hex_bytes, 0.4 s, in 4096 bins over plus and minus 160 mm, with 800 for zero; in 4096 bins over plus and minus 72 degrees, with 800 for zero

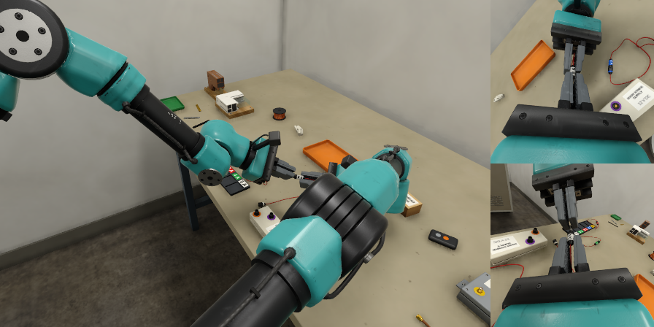R 130 505 614, -95 1 32, 27 -50 82, 9. L 83 478 613, 87 50 2, -28 51 -82, 4. Camera 600, -2 59 81, 100 4 0

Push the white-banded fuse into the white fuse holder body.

800800800800800800FFF811802815800800800FF5
